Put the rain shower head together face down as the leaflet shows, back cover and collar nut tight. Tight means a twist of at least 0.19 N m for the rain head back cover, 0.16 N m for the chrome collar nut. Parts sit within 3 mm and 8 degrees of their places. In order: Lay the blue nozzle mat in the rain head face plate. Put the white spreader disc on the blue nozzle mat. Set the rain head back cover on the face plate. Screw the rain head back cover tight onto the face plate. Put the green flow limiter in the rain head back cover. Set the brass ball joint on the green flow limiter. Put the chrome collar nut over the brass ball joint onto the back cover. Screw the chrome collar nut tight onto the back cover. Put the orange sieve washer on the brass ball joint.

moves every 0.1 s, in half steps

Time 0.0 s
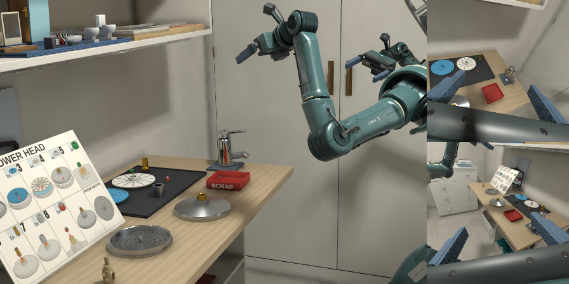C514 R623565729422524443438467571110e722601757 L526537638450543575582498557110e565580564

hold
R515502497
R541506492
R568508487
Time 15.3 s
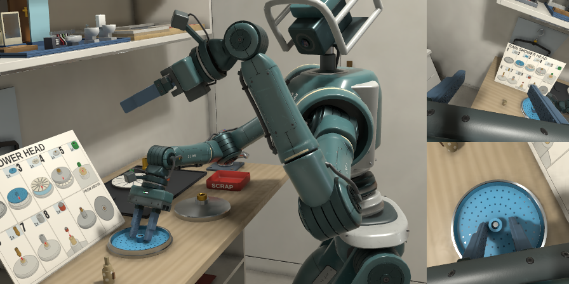C514 R445646579474587458415500553038e503609662 L465537487413543522524498597110e543580457

R508450515500504500500
R504430535500512500500
R503426555501522498500
R496436578501530498500
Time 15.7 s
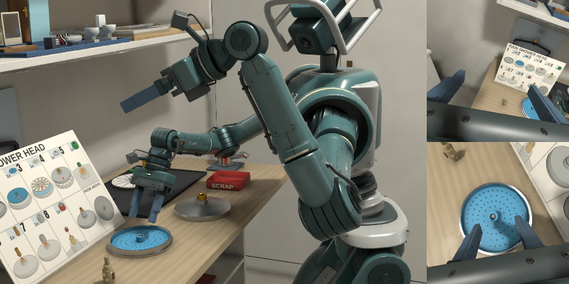C514 R447632586470587460420500560058e503605668 L465537487413543522524498597110e543580457

R491456597500536500500
R485476608500542500500
R482488611501544498500
R482496611501546498500
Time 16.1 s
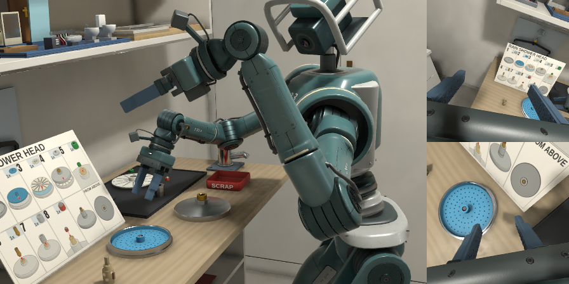C514 R444626609460587471441500581058e507603681 L465537487413543522524498597110e543580457

R482500614500550500500
R482502614498552499500
R481500615500554497500
R482500614501554498500
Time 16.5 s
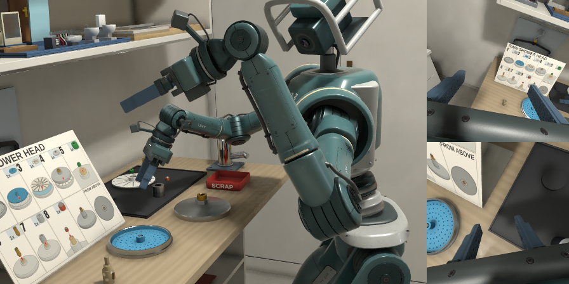C514 R441626630453587485471501596058e514602691 L465537487413543522524498597110e543580457

R484502615501552498500e526500528
R485500613500552500500
R485502613500552500500
R485500613500548500500
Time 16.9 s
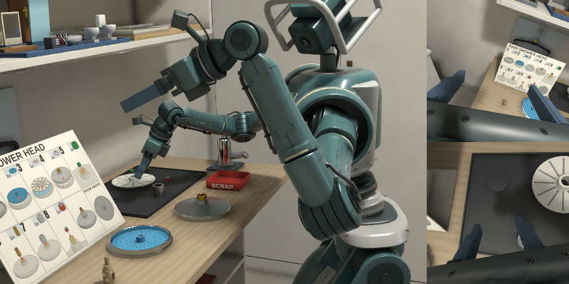C514 R437626658452588507515500599058e519601697 L465537487413543522524498597110e543580457

R485502613501546498500
R484504612501542498500
R483506609500538500500
R483512604500534500500
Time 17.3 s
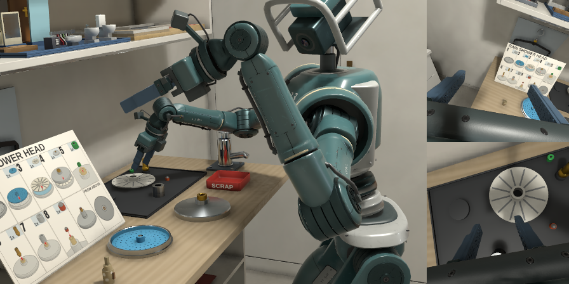C514 R434626679457588520542500591058e522599701 L465537487413543522524498597110e543580457

R481520594500528500500
R480530564500518500500
R481534534500508500500
R490524512
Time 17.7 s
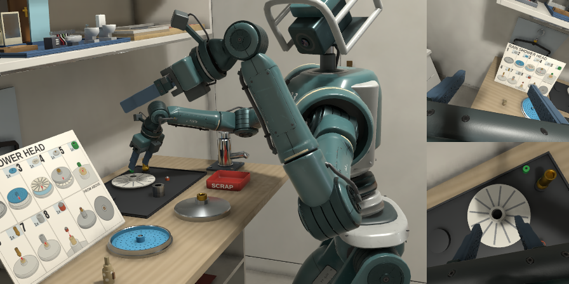C514 R430631696461588527558500582058e522598701 L465537487413543522524498597110e543580457

hold
R498500499502500501500
hold
hold
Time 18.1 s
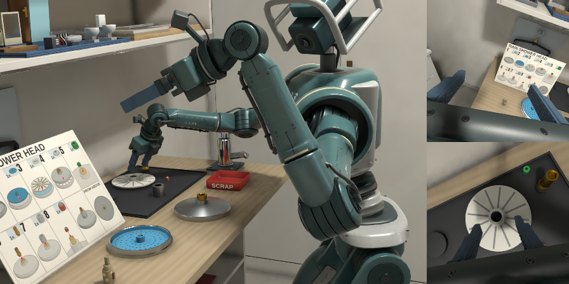C514 R429633697461588528558500581058e521599701 L465537487413543522524498597110e543580457

R494516500
R487532502500500500494
R485538505
R486532507500500500494
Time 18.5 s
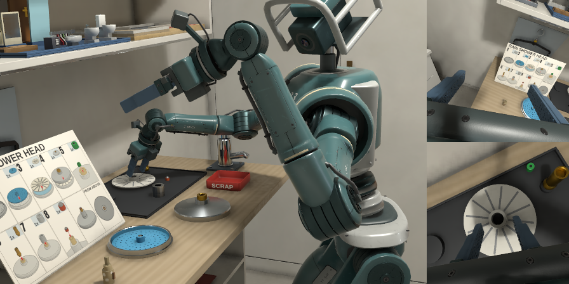C514 R427638697461588528558500581052e520600699 L465537487413544522524498597110e543580457

R489526507500500500493
R490520505
R495510503
hold
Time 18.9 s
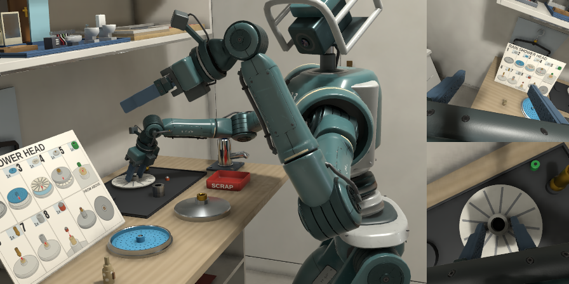C514 R425643699461588528558500581045e519601698 L465537487413544522524498597110e543580457

R502500501
R500500500500500500494
R500500500
R500500500500500500494
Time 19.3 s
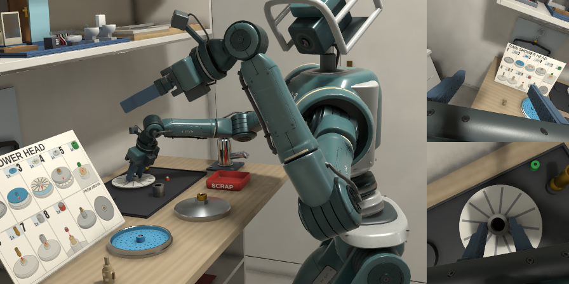C514 R425643699461588528558500581039e520601698 L465537487413543522524498597110e543580457

hold
R500500500500500500494
hold
R500500500500500500494
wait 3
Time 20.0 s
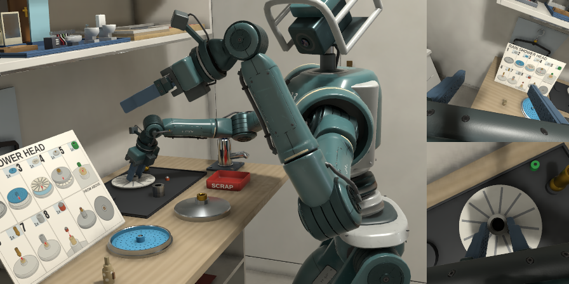C514 R425643699461588528558500581033e520601698 L465537487413543522524498597110e543580457

R503474497500498500500
R506448490500496500500
R519434469500492500500
R535438443500486500500
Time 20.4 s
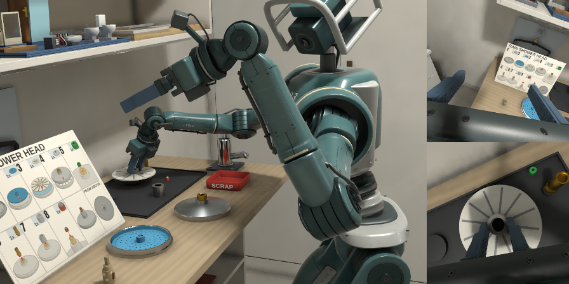C514 R427634696460588526555500583033e520599700 L465537487413543522524498597110e543580457

R549454424500482500500
R555472413500478500500
R558486407500476500500
R558494407498476499500
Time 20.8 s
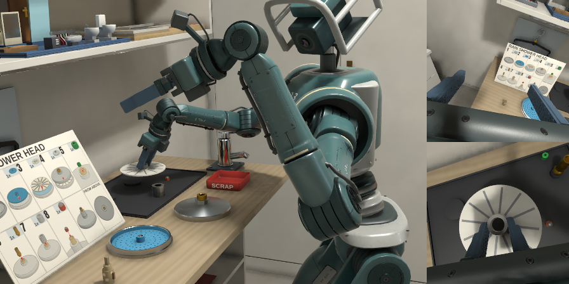C514 R438627678456588520542500591033e524599703 L465537487413543522524498597110e543580457

R556498403498474499500
R553500401498472499500
R547500398500470500500
R538500396500470500500
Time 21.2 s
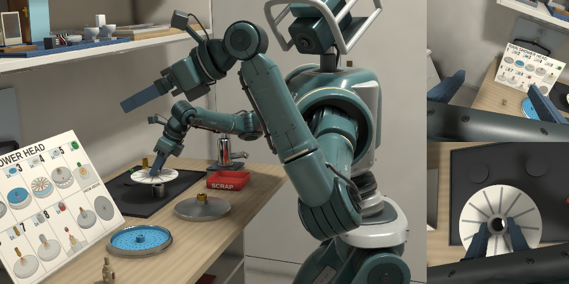C514 R448626660454588512526500597033e525602701 L465537487413544522524498597110e543580457

R529502391500470500500
R522500390500470500500
R512498390500470500500
R504498390500470500500
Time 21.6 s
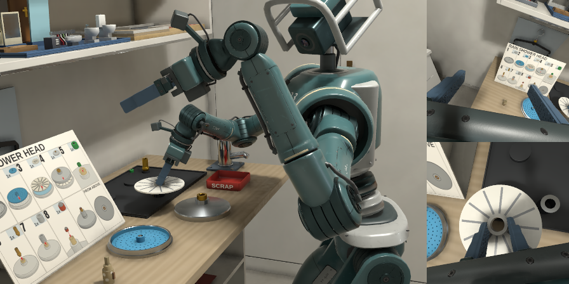C514 R454626634452588501501500600033e517605692 L465537487413544522524498597110e543580457

R497500390500472500500
R490500389500472500500
R483500391498474499500
R478500392500474500500
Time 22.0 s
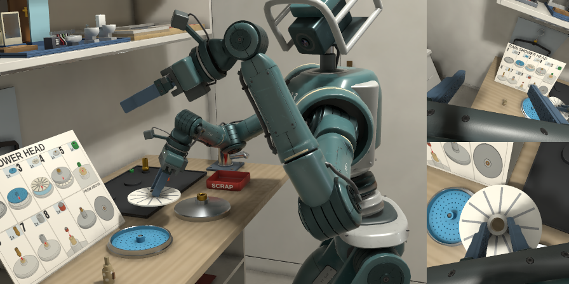C514 R452627613453588492482499598033e507606677 L465537487413544522524498597110e543580457

R478504392499476502500
R478512392499478502500
R479524401499480502500
R480538412500484500500
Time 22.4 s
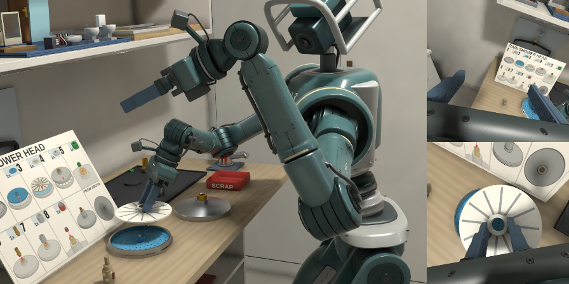C514 R447630587456588483464500593033e501605661 L465537487413544522524498597110e543580457

R487546444500488500500
R494546474e510522482
R498530493497498500500
hold
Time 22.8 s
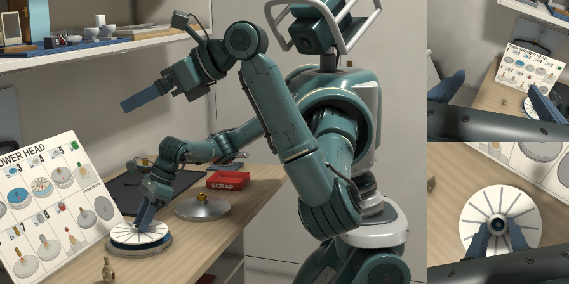C514 R445638579457588480459500591033e501608655 L465537487413544522524498597110e543580457

hold
hold
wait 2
R503508500
R503516500
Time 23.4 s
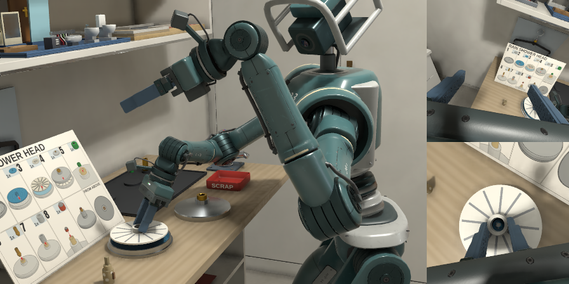C514 R446639579457588480459500591033e501608655 L465537487413543522524498597110e543580457

R503520500
R503520500
R500520500
R500518500
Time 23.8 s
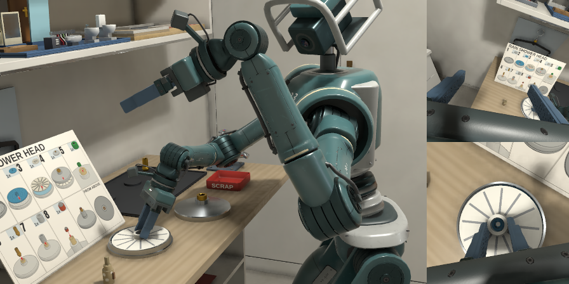C514 R446643579457588480459500591033e503610655 L465537487413543522524498597110e543580457

R500510500
R500504500
hold
hold
R500502500500500500518
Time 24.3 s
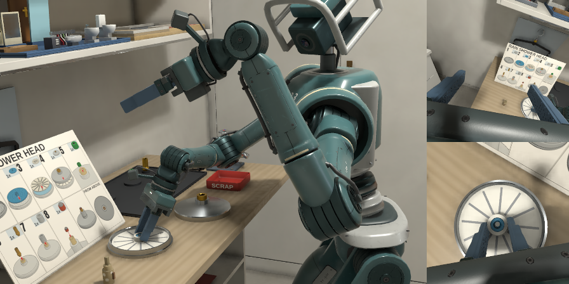C514 R446644579457588480459500591033e503610655 L465537487413543522524498597110e543580457

hold
hold
hold
hold
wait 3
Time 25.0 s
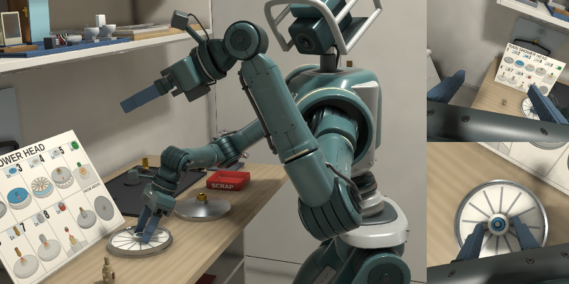C514 R446645579456588480459500591050e503610655 L465537487413543522524498597110e543580457

R506478502501498498518
R512452508504494498500
R523428517513478500500
R532420527523460498500
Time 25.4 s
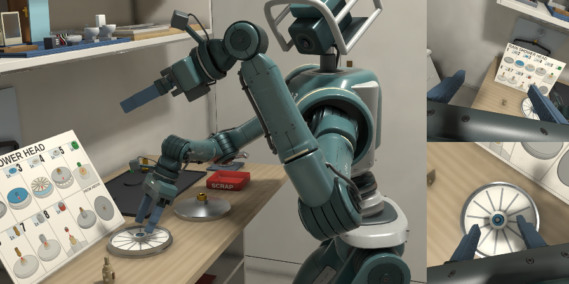C514 R449636581458589481452497588068e501606657 L465537487413543522524498597110e543580457

R543428545532444496500
R550444561536436494500
R556466574535430493500
R555486581533426492500
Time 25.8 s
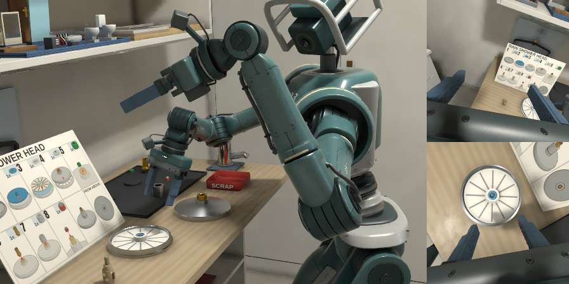C514 R457623591467593486423483561068e498595668 L465537487413543522524498597110e543580457

R553498579530424489500e517480567
R553500579529422488500e519476564
R555500581527422486500e520456572
R555502583523422485500e526456572
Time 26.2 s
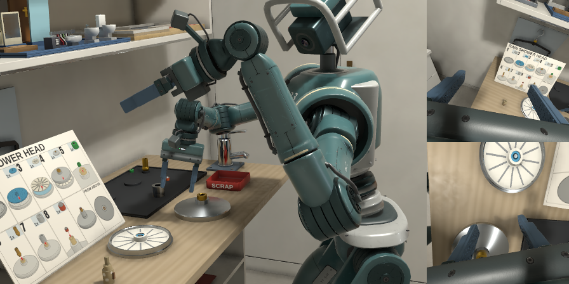C514 R470622610483598492401483499068e501589682 L465537487413543522524498597110e543580457

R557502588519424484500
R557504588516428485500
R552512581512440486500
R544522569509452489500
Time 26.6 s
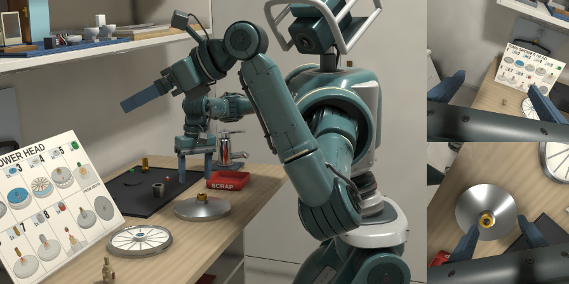C514 R482623628496600498414495449068e510584697 L465537487413543522524498597110e543580457

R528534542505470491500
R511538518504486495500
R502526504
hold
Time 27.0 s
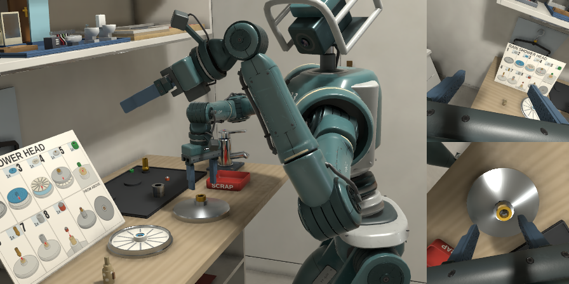C514 R486629633500600500423500437068e515586701 L465537487413543522524498597110e543580457

R500500500
hold
R498500496
R491500474
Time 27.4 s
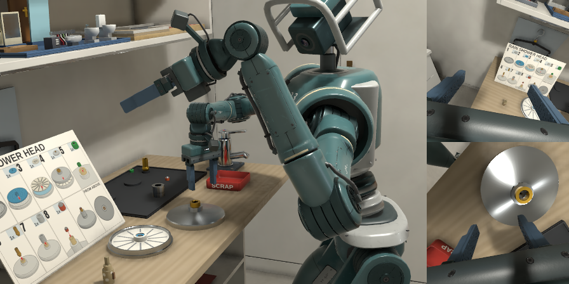C514 R486630633500600500422500437068e515586701 L465537487413543522524498597110e543580457

R483502449
R476506432
R476514430500500500485
R485532453
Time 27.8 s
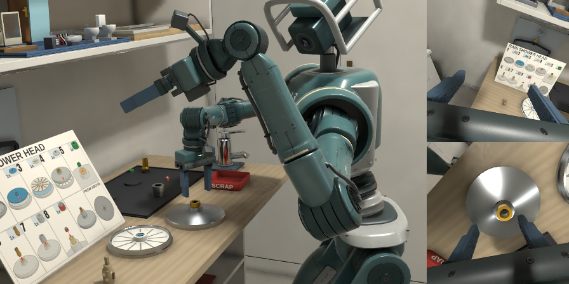C514 R481631620500600501422500437067e506588689 L465537487413544522524498597110e543580457

R493546481
R497544497
R500532500
R500518500
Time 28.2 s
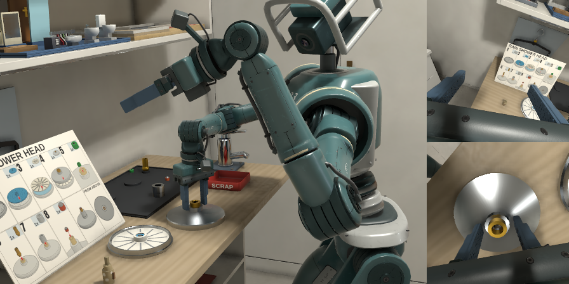C514 R480640618500600501422500437053e506592687 L465537487413544522524498597110e543580457

hold
hold
R500500500498500499460
R500500500498500499460
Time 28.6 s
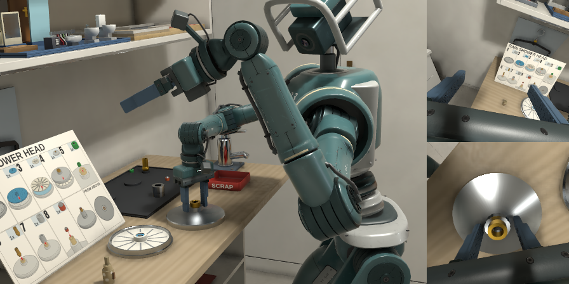C514 R480641618500600500422500437050e506593687 L465537487413543522524498597110e543580457

R500500500500500500460
R500500500500500500460
R500500500500500500490
R500500500500500500490
R500500500500500500490
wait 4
R500474500500496500500
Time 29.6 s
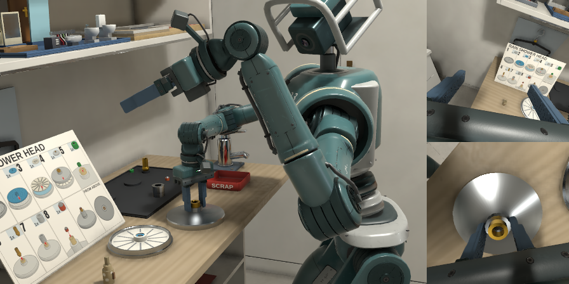C514 R480641618500600500422500437041e506593687 L465537487413543522524498597110e543580457

R497448497500490500500
R485432490502480501500
R468432478500470500500e470452477
R447452463500462500500e461446459
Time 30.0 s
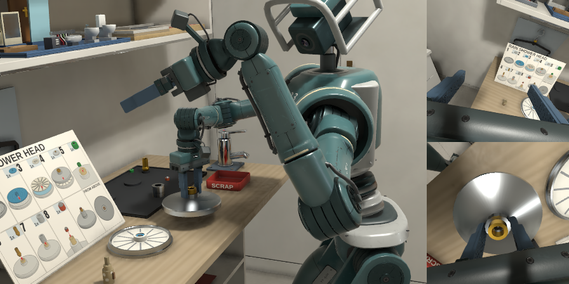C514 R477628616500600500432500427041e502585685 L465537487413543522524498597110e543580457

R429476450500456500500
R420492443502452501500
R417498443502452501500
R419504444499456502500
